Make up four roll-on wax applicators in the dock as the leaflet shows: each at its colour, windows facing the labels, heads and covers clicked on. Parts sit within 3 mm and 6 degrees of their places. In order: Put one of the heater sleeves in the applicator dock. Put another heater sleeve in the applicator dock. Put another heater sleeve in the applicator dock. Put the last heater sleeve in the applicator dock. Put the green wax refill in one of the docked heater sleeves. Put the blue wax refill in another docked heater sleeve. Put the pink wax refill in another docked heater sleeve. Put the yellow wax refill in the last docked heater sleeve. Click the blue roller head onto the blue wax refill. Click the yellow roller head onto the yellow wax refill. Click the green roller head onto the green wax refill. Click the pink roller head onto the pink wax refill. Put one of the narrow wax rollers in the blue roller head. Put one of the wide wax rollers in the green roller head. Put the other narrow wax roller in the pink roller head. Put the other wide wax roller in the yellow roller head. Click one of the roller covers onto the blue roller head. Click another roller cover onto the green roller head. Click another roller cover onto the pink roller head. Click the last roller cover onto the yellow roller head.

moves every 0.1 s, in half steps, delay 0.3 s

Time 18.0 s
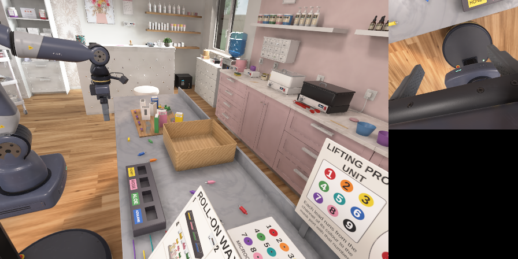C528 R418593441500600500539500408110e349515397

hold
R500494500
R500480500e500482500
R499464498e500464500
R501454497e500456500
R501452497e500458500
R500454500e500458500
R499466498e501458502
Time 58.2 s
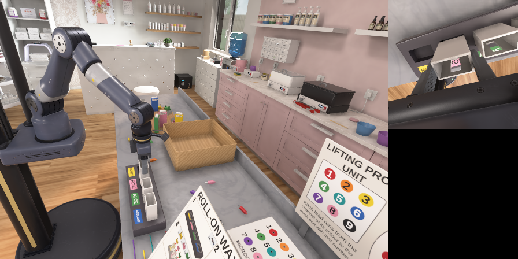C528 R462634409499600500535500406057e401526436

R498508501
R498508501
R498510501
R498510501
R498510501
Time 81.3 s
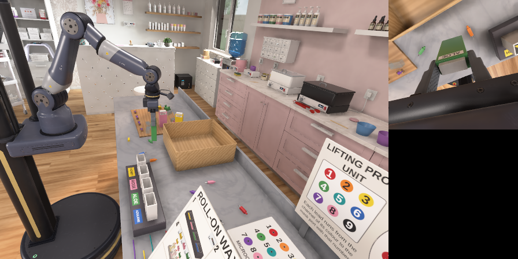C528 R461614468500600500519500402049e388515475

R513478376498490501500
R513480376500492500500
R510482375499492498500
R510484375499492498500
R511488377500492500500
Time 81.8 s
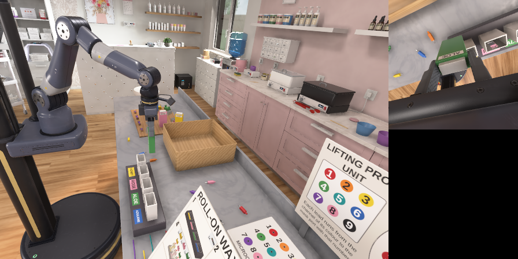C528 R465609434500600500528501404049e391519461

R512492374498494501500
R509500382497494499500
R506514417
R503526452
R500518482
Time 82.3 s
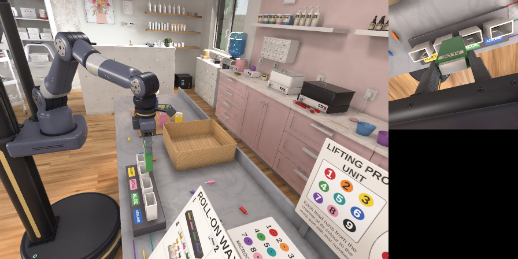C528 R468606399499600501535501406049e397530443

R498504496
R499498503500500500500
hold
hold
hold
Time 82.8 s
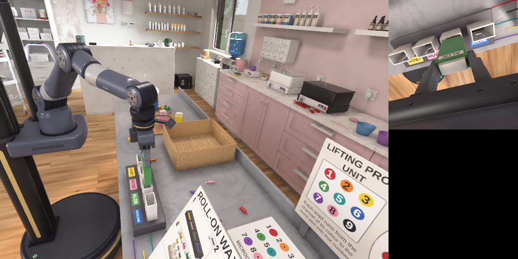C528 R469610389500600500536500407049e400538436

hold
R497496504
R498496505
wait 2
R496498502
hold
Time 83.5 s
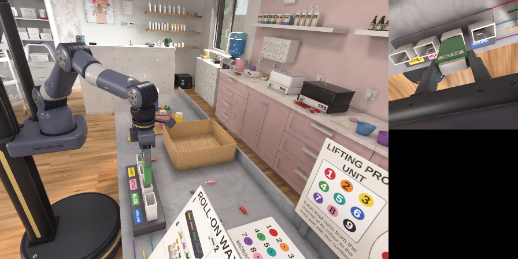C528 R469610390500600500536500407049e400538436

R496500502
R496504500498500501500
R496508500
R496508502
R496508502
R498508501
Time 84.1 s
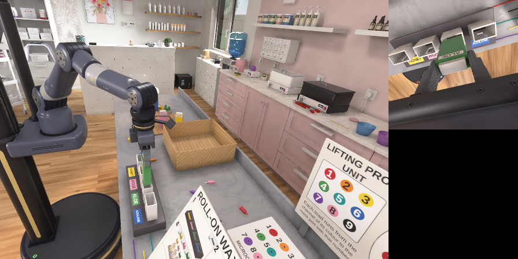C528 R469611390499600500536500407049e400538436

R498510501
R498510501
R498508501
R498504501
hold
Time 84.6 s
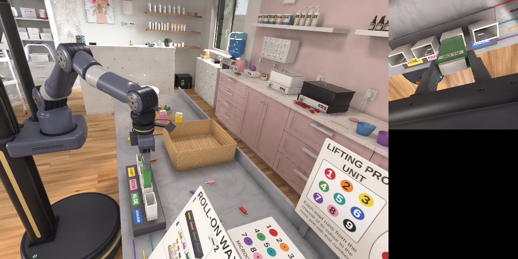C528 R469614390499600499536500407049e401538436

hold
R496526502
R496554502
R498570501
R498572501
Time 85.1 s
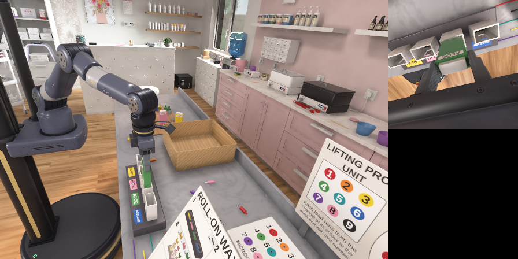C528 R469616390500600499536500407049e401539436

R497560504
R499538503500500500511
R498518501
hold
hold
